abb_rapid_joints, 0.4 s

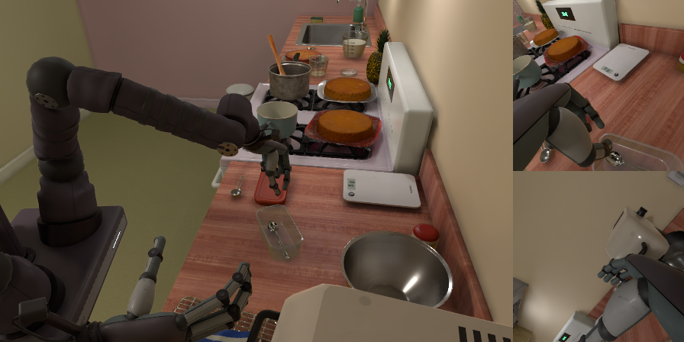R joints 32 -4 -9 116 94 68 -34, 509 -314 332, 43 89 13, 90 -43 -3, 114, tips 15 -24 137, 21 109 141, 4 109 141, -13 110 136, -28 111 118. L joints -67 51 -65 98 5 35 75, 652 115 131, 16 -28 -95, -56 -82 15, 8, tips 15 -25 139, 15 -59 141, 7 -35 80, -9 -32 70, -22 -32 63. Torso joints 526. Camera 597 -685 721, -1 83 -56, 100 -1 -3
T_ROB_R: MoveAbsJ [31.7,-3.5,-8.8,115.9,94.1,67.8,-34.3], vmax, fine, tool0;
T_ROB_R: g_MoveTo 114.2;
T_ROB_R: Set_thumb [15.1,-24.4,137.4];
T_ROB_R: Set_index [21.1,109.2,140.6];
T_ROB_R: Set_middle [3.9,109.5,140.5];
T_ROB_R: Set_ring [-12.6,110.0,135.9];
T_ROB_R: Set_little [-28.1,111.1,118.2];
T_ROB_L: MoveAbsJ [-66.8,51.4,-65.3,97.9,5.3,35.3,74.8], vmax, fine, tool0;
T_ROB_L: g_MoveTo 7.7;
T_ROB_L: Set_thumb [14.7,-24.5,139.4];
T_ROB_L: Set_index [14.8,-59.4,140.6];
T_ROB_L: Set_middle [6.7,-35.1,80.0];
T_ROB_L: Set_ring [-9.1,-31.6,69.6];
T_ROB_L: Set_little [-21.9,-32.0,62.6];
Set_torso [525.8];

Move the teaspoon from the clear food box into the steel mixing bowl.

T_ROB_L: MoveAbsJ [-71.8,69.2,-67.7,90.3,-0.6,50.7,85.0], vmax, fine, tool0;
T_ROB_L: Set_thumb [14.4,-24.8,139.2];
T_ROB_L: Set_index [14.6,-59.7,140.7];
T_ROB_L: Set_middle [6.3,-35.1,80.3];
T_ROB_L: Set_ring [-9.1,-31.6,69.7];
T_ROB_L: Set_little [-21.9,-32.1,63.2];
